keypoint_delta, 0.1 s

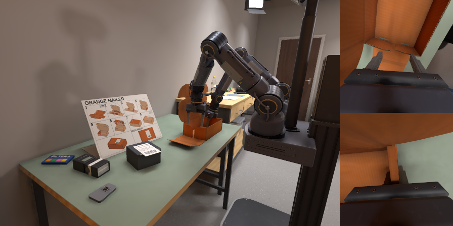R 296 394 1306, -19 97 14, 59 0 80, 12. L 163 310 1064, 0 100 0, 90 0 -45, 75. Base. Camera 415, 1 23 97, 100 -2 0

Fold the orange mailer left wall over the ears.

R501507503502498512487498492 L490492483468500526531500474 B500500500
